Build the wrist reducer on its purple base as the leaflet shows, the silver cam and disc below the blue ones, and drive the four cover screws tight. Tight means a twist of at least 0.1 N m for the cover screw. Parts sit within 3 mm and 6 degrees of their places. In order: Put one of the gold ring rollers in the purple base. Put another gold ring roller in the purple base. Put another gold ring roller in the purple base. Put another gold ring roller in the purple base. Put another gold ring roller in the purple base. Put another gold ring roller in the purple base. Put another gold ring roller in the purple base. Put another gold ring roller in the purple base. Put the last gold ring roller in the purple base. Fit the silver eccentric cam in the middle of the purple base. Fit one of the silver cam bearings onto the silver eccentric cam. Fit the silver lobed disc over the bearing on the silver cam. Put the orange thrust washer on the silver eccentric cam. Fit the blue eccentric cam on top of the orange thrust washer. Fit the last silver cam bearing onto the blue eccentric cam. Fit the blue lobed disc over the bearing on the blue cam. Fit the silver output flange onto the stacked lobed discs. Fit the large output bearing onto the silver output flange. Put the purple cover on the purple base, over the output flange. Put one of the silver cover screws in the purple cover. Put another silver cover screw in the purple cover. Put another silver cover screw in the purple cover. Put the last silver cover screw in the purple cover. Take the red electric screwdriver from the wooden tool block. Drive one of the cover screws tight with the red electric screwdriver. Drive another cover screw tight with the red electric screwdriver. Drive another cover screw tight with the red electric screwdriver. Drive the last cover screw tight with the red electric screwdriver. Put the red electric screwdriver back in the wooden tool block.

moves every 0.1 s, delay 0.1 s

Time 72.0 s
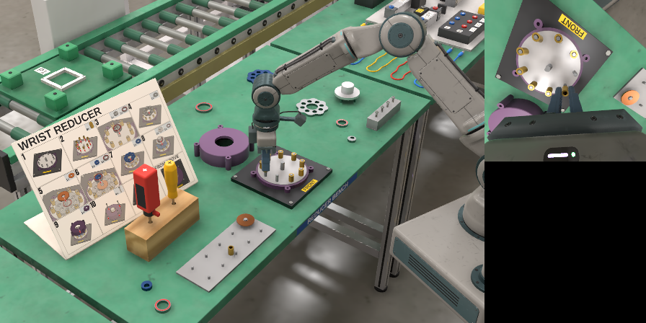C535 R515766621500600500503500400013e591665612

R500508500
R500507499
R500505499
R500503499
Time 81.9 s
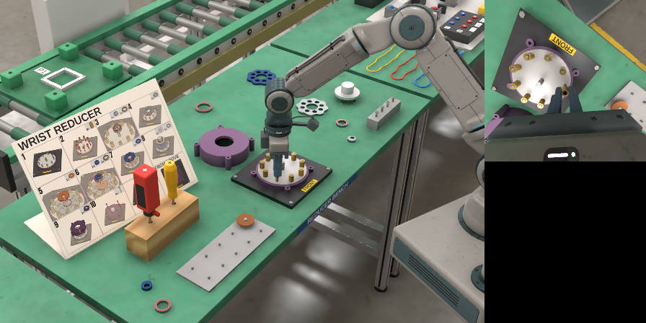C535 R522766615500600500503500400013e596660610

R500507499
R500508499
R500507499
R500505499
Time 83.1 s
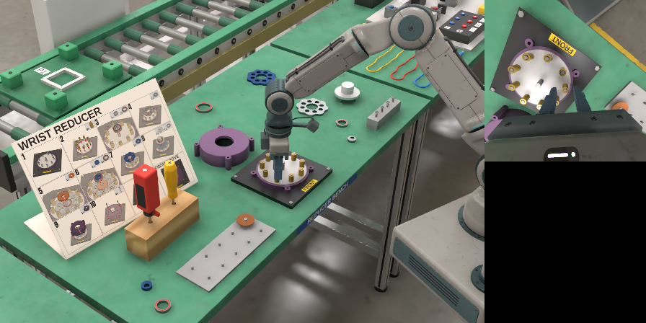C535 R523766616500600500503500400042e596660611

R536489536
R539494538
R540498539
R540501540
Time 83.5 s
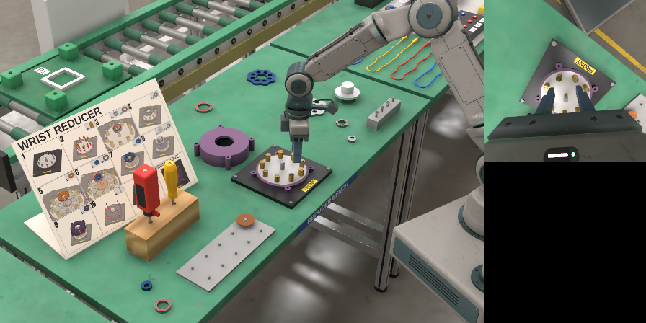C535 R537762630500600500503500400042e607655614

R541502540
R540503540
R540504539
R540506539
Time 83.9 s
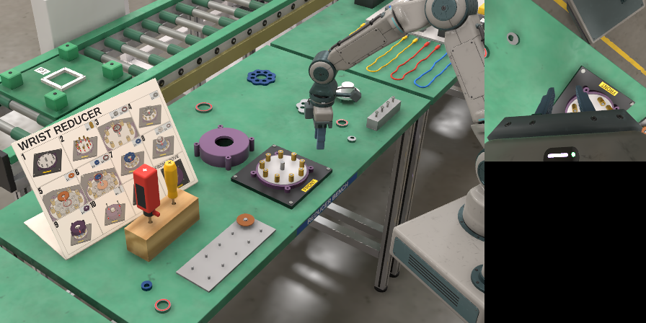C535 R554763647500600500503500400042e618652619

R540508539e524504517
R539510539
R537512537
R534514533
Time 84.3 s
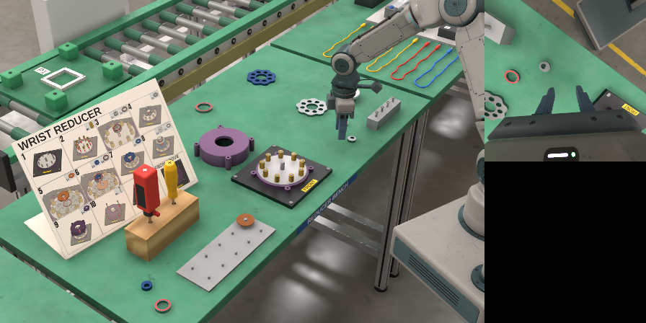C535 R570767663500600500503500400042e628654626

R524514524
R514512515
R506507506
hold
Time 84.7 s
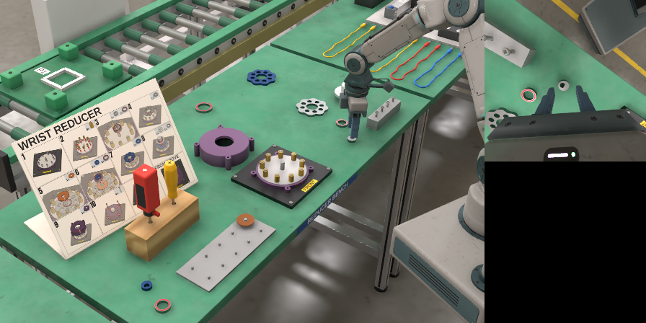C535 R579772672500600500503500400042e633657631

hold
hold
hold
R499503501500494500500
R499507501500489501500
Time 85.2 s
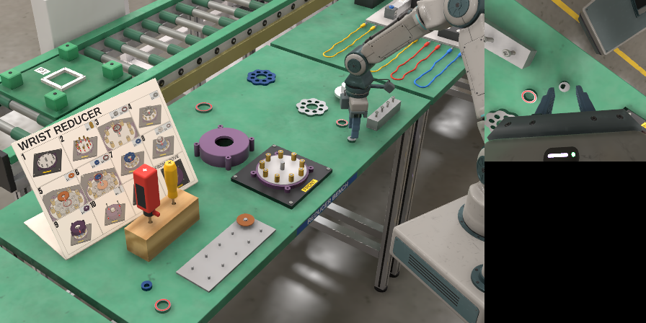C535 R579772672500600500503500400042e633657631

R499513501500488501500
R500515500500490500500
R499513500500494500500
R499510500
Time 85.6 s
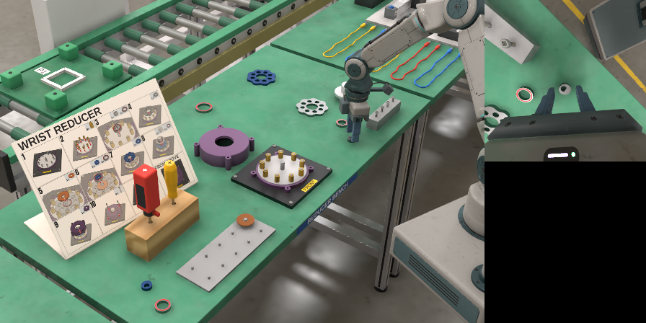C535 R579777673500600500518500402042e633660634

hold
hold
R500500500
R501500500500500500460
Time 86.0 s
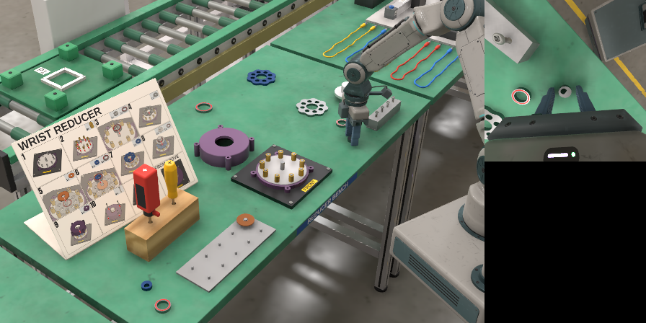C535 R579779673500600500519500402042e632662635

R501500500500500500460
R500500500500500500470
hold
hold
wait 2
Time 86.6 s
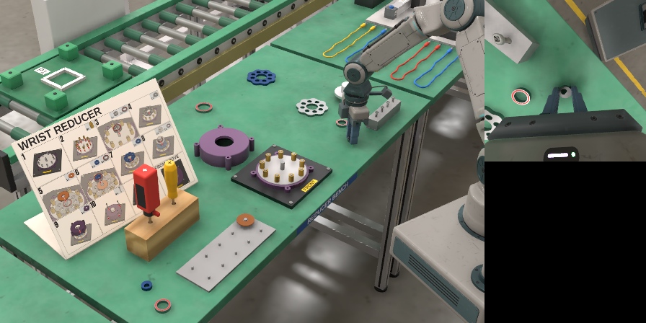C535 R579779673500600500519500402024e632662635

hold
R499493499500502500500
R496486497500506500500
R490482492500517500500
R485484487500528499500
R481486484500535499500
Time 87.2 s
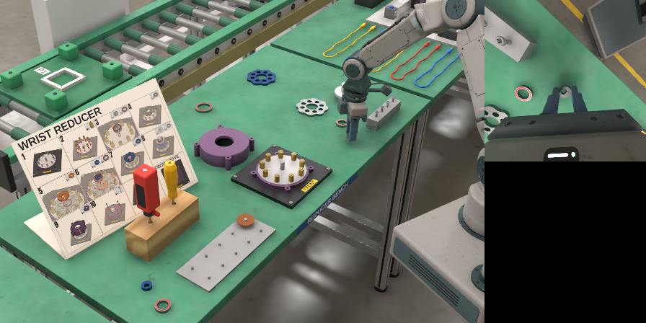C535 R577775671500600500508500400024e631659632

R479488483500536500500
R480489484500537500500
R480491484500537500500
R479491483500537500500
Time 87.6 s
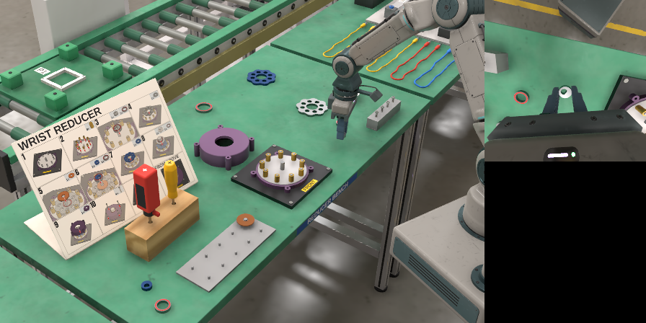C535 R569770664500600500458500409024e623655625

R479492483500537500500
R480493483500538499500e484497485
R480494483500538499500
R480494483500537500500
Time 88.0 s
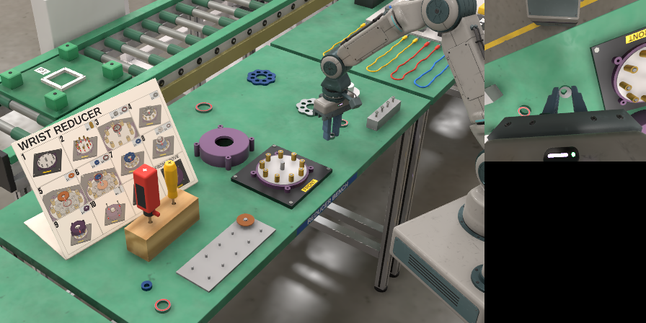C535 R560766657500600500418500443024e616652618

R479493483500537500500
R479494483500537500500
R479495484500538500500
R480496483501538500500
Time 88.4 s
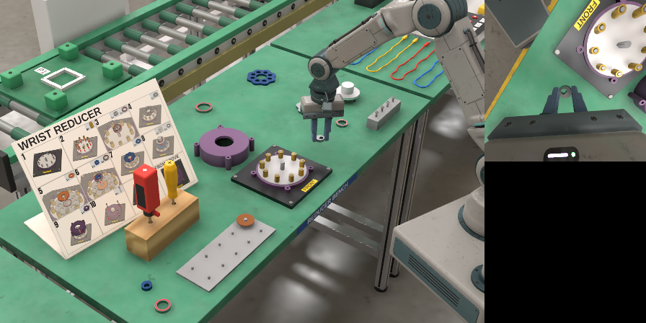C535 R552764650500600500400500494024e609652611

R480495483501537500500
R480496483500537500500
R480497484500538500500
R479498484500538500500
